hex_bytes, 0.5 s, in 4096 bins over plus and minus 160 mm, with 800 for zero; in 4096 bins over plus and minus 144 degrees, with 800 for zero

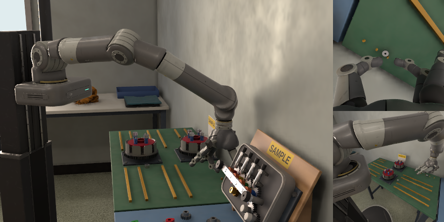R 205 545 1377, 0 100 0, -70 -1 71, 27, tips 0 -26 158, 30 125 157, 0 24 160, -30 125 157. Base. Camera 594, 0 22 98, 100 1 0

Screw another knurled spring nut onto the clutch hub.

8057A988B803800768D28800800800800800800800800800800800800800800800
